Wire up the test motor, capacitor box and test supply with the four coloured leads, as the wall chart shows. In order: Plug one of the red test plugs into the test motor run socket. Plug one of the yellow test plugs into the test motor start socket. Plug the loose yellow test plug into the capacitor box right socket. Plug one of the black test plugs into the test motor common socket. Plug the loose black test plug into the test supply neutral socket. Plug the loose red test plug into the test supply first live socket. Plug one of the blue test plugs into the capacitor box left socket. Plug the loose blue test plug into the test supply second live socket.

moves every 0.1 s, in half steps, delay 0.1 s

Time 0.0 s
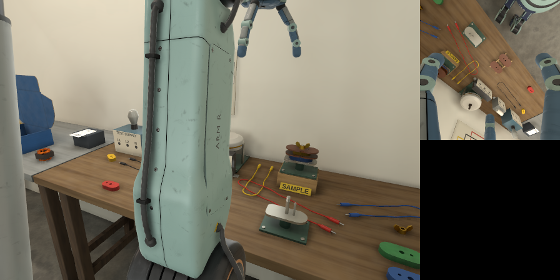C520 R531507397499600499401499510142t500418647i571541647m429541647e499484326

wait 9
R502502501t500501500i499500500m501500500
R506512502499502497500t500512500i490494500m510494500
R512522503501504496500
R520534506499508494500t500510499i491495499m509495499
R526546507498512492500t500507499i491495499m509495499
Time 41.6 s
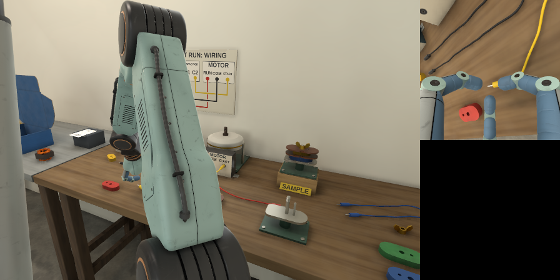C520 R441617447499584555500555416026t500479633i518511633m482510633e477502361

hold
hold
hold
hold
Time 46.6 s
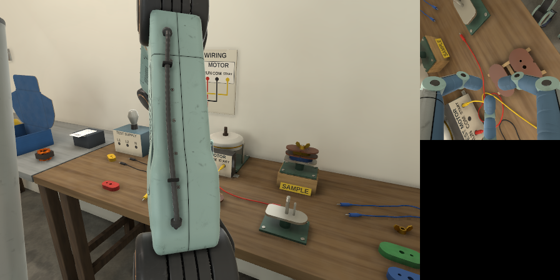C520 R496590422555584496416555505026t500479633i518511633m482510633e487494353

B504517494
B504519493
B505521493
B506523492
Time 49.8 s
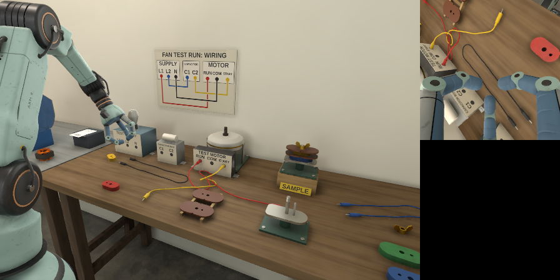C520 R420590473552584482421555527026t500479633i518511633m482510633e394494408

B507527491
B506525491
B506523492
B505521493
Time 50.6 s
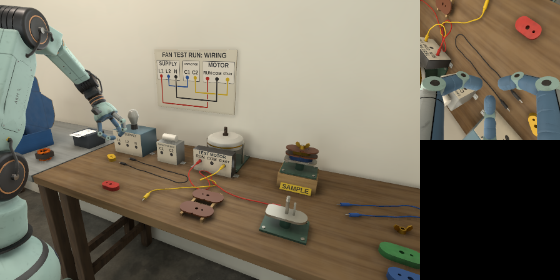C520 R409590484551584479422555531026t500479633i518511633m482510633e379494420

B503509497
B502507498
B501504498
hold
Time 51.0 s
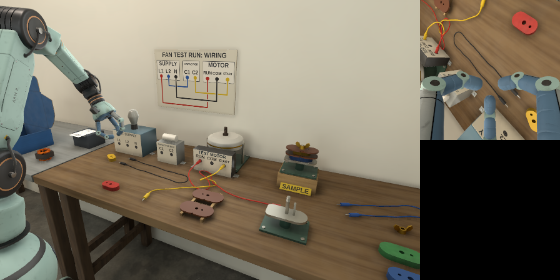C520 R406590486550584479423555532026t500479633i518511633m482510633e376494423

hold
R514500490500514500500
R528500475500528500500
R543502463500542500500
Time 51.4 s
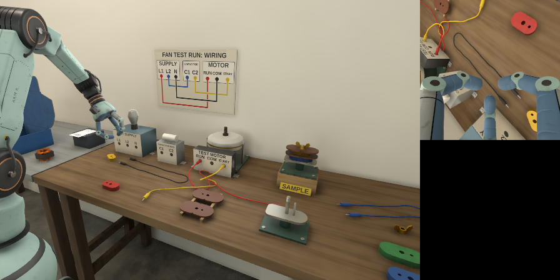C520 R407590485549584477424555535026t500479633i518511633m482510633e376494424

R555502452500554500500
R564504446500564500500
R570506440500568500500
R572512437500570500500
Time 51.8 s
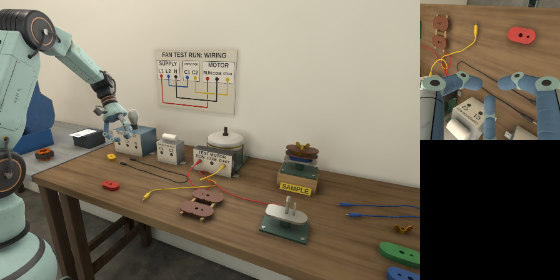C520 R418591475537584460443554562026t500479633i518511633m482510633e381495425

R573518435500570500500
R572528437500568500500
R575540436498568499500
R574556434498568499500
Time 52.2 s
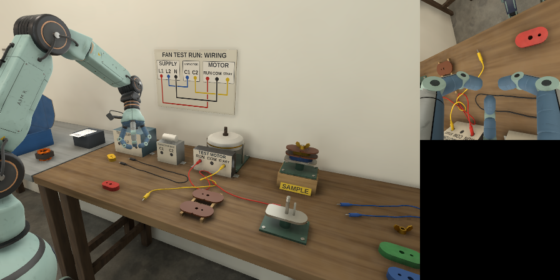C520 R433595460511584447482554582026t500479633i518511633m482510633e391498426

R570572433500564500500
R553580441501546498500
R532578454501526498500
R514566471
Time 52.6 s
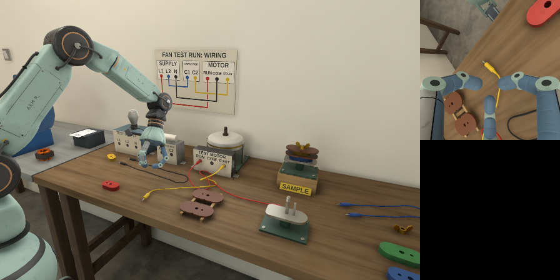C520 R447609446487584447520555581026t500479633i518511633m482510633e406506428

R505552482
R499528490
R499508497
hold
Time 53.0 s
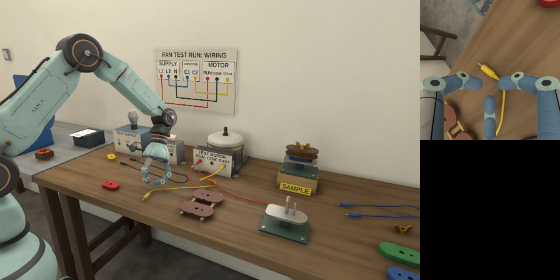C520 R448621441484584448524555580026t500479633i518511633m482510633e410509429

hold
R495510492
R492520483500498500500
R493524481
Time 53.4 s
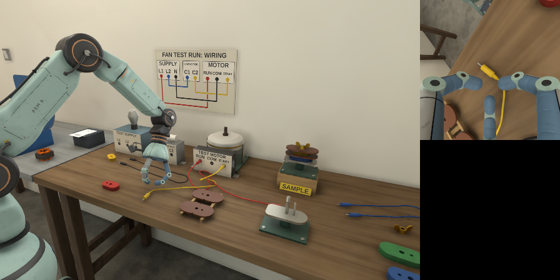C520 R448621441485584448524554581026t500479633i518511633m482510633e410509429

R494524484500498500500
R496524488
R495522492
R498518496
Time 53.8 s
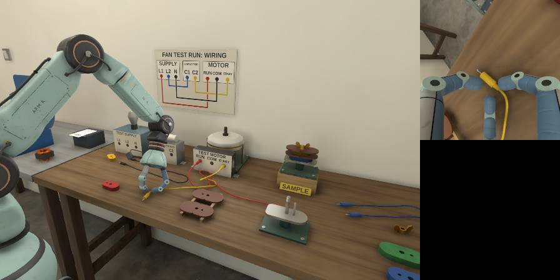C520 R447627437485584448523554581026t500479633i518511633m482510633e411510430

R500514500
R502512501
R501514498
Rt500505500i496500501m504500501
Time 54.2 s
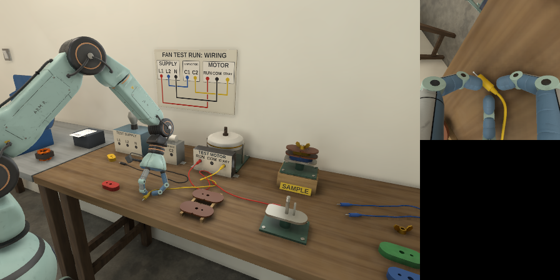C520 R446629437485584448523554581025t500479633i518508632m482508632e412511431

R499512497
Rt500504500m504501501
Rt500499500i495501501m505501501
Ri495501501m505500501
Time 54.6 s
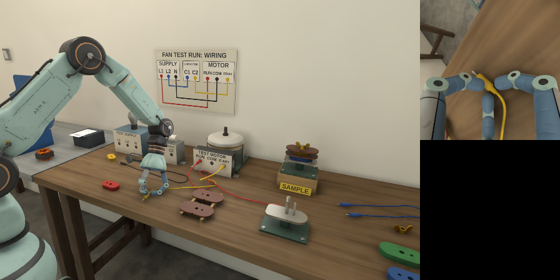C520 R446629437486584448523554581019t500483633i517506632m484506632e412511430

Ri495501501m505500501
Ri494501500m505500500
Ri494501500m506500500
Ri494501500
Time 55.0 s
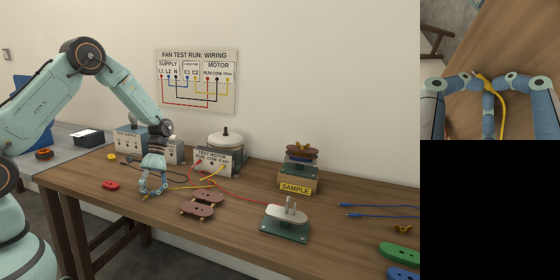C520 R446630437486584448523554581014t500482632i513504632m488504632e412511431

Ri495501501m505500501
Rt500501500i498503500m502502499
Rt500503498i496501497m505501497
Rt500504498i495501496m505500496
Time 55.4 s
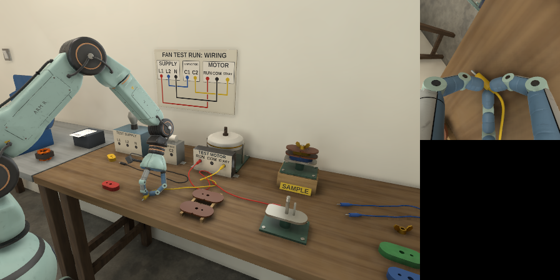C520 R446630437486584448523554581010t500481632i511502633m490502633e412511431

Rt500503499
Ri495501498
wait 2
R499500497t500502501i493500497m507499497
R500488500500500500500t500502500i493499496m507499496
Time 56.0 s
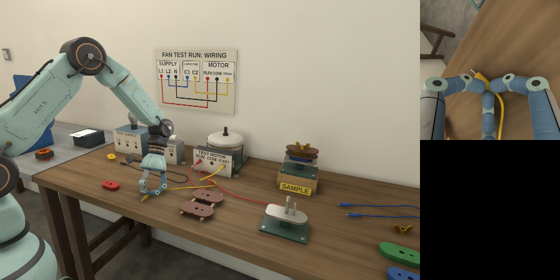C520 R446630437486584448523554581008t500484630i510503631m490502631e412511431

R499468504t500502500i492498495m508498495
R499450509500504500500t500504498i491497495m509497494
R501446517498520499500t500505498i490496494m510497494
R504448524498538499500m511496493
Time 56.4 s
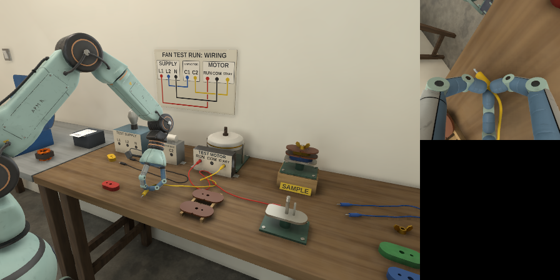C520 R446624438485584448523554581006t500487630i509503632m491503632e410508429

R506460528497554501500t500504499i488496492m512496492
R505472529496562499500t500503499i487496492m513496491
R506480530496566499500t500503499i486495491m514496490
R505486529497566501500t500504498i486495490m515495489
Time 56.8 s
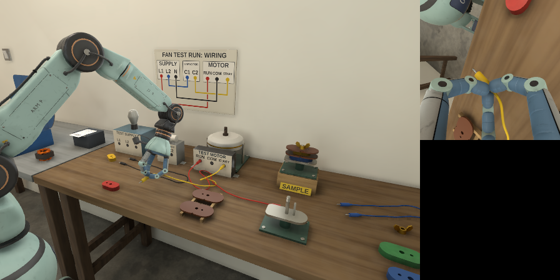C520 R447615444468583455551555566002t500491629i509502632m491501632e413509427

R504490527497566501500i486495490
R505494525496566502500m515495489
R504496527498566503500
R504498527499566502500i485495489
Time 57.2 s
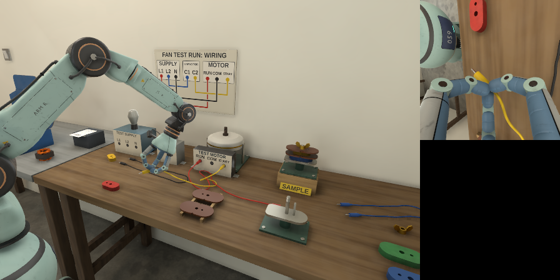C520 R447612451450582473576557531002t500491629i509502633m491501633e418512426

R503498525499566502500
R501500524498564503500
R501500524498566503500t500504498m516495489
R504500524498566503500
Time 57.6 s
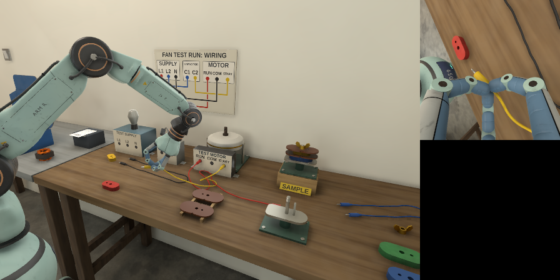C520 R448612457441581499581558491002t500491629i509502633m491501633e421512422

R501500524501566503500
R501500524501566503500t500505498
R499500523501564503500
R501500524502564504500
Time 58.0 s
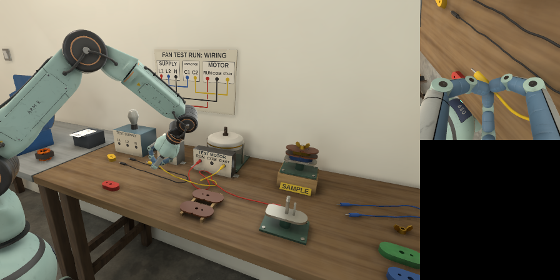C520 R448612463446580527565560453002t500491629i509502633m491501633e419508418

R500500526502566504500m516494488
R498500525502566504500
R497500527502564504500
R497500527502564504500
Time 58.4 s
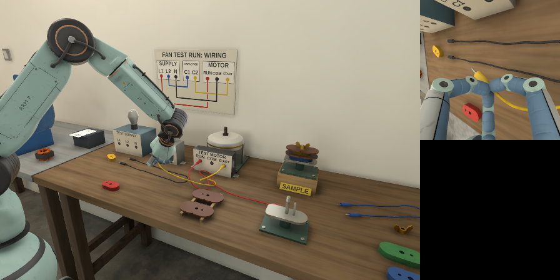C520 R449612470463578551532562428001t500491629i509502633m491502634e413502414

R499502528503564502500
R498502529503564502500
R499502531503564502500
R498506532503564502500
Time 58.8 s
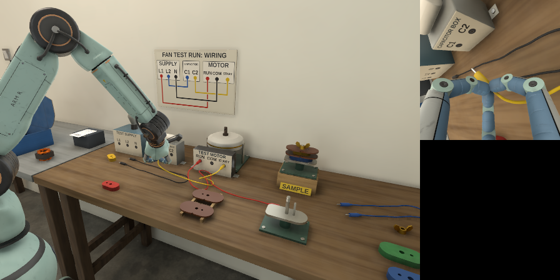C520 R449612476489576564494564423001t500491629i509502633m491502634e405497413

R502510534504558501500
R505516537504548501500
R508522536502528501500
R510524535
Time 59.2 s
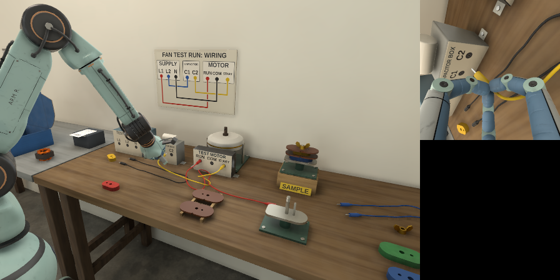C520 R451614483516575564462565434001t500491629i509502633m491502634e399495415

R509516523
hold
hold
hold
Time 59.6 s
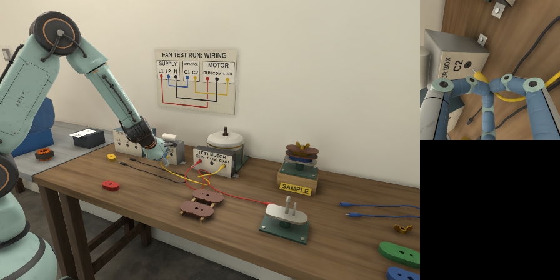C520 R452618488519575564459565436001t500491629i509502633m491502634e402498419

hold
R502500504497498501500
R505498508494498501500
R505498510493498503500
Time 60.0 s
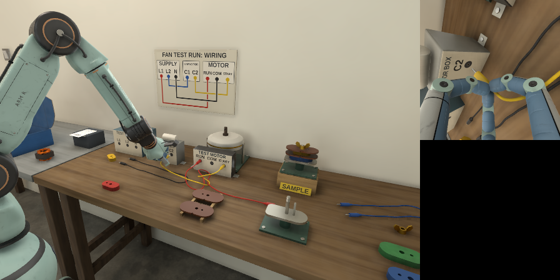C520 R452618488518575563459564435001t500491629i509502633m491502634e402498419

R505498510
R505498510497498501500
R503498509497498501500
R502502508
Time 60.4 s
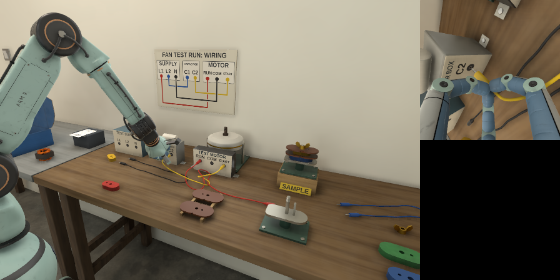C520 R454618491516578561459561432001t500491629i509502633m491502634e402499420

R500504507
R498504506
R498504503
R498504503
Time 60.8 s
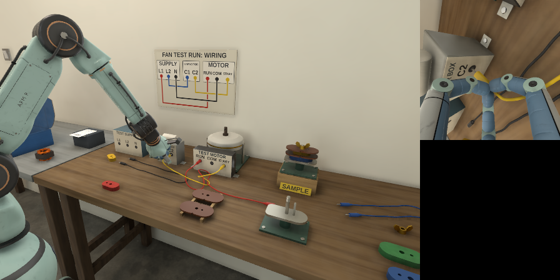C520 R454618492516578560460561432001t500491629i509502633m491502634e402499421

R497504505
R501502506
R504500505
R506498506
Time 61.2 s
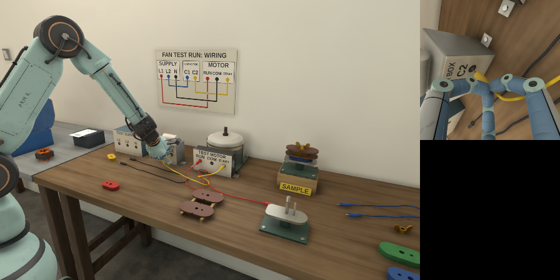C520 R453619493516578560459561432001t500491629i509502633m492502634e403500421

R505498508
R503498507
hold
hold
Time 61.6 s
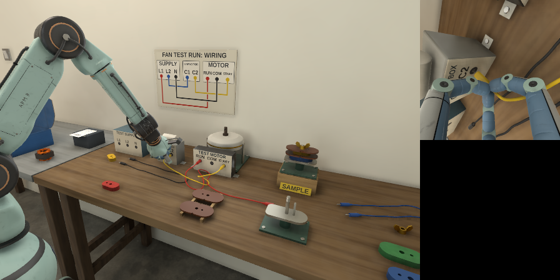C520 R454619494516578560459561432001t500492629i509502633m492502634e403500422

Ri484494488
Rt500505497i483493487m517493487
R502500504503500499500t500506497m518493486
R503500507504500498500
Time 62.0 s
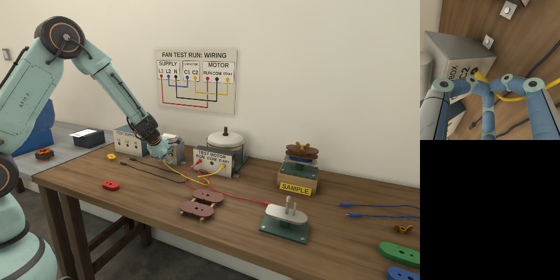C520 R454619494516578560460561432001t500492629i509502634m492502634e403500422

R505498508505502496500t500506496i482493486
R505498510505502496500
R506498513t500506496i482492486
R507500514
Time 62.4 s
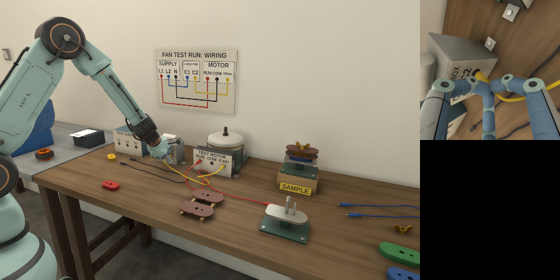C520 R454619495518576562460564434001t500493630i509503634m492503634e403501422

R508500517502500501500m519491485
R508500517
hold
hold
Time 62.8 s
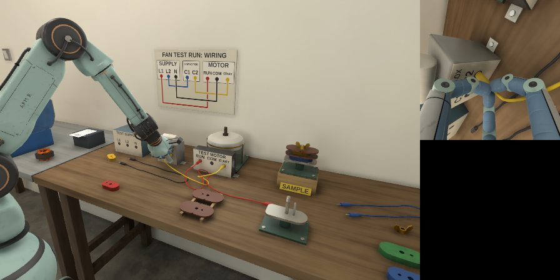C520 R455619496517576563460564434001t500493630i509503634m491503634e404501423

R502500504m518491486
R498500496t500501498i488495490m512495490
R497500491t500493502i500502496m500502496
R493496486t500488502i509508498m491508498
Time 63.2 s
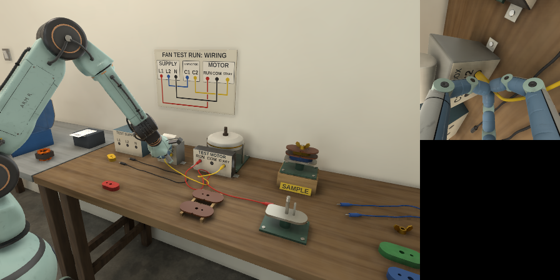C520 R455619496518576563460564434001t500491630i509502634m491502634e403501422

R487482472t500488503i510509499m490509499
R481462464i510508501m491507501
R474438459498496499500i504503501m496503501
R468422460498488499500
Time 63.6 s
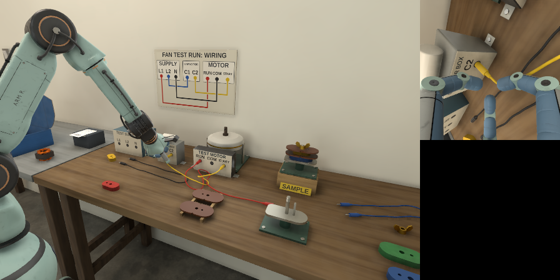C520 R451613490518576563460564434025t500479633i518511632m482510632e400497418

R462440478495464497500
R459472497492440497500
R456494509491428496500
R452504514492428495500
